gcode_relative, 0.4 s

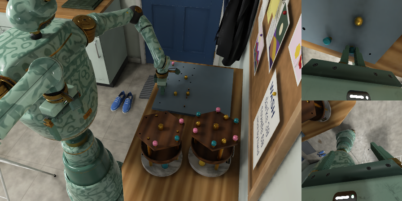R 273 -200 419, 0 0 -100, 0 -100 0, 110. L 342 411 41, 0 0 -100, 31 -95 0, 16. Base. Camera 744 -541 1016, -32 63 -71, 91 41 -5

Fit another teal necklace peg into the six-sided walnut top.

T2 G91 G1 X2.2 Y-10.0 Z27.0 A0.0 B-0.1 C-1.0 S0.3
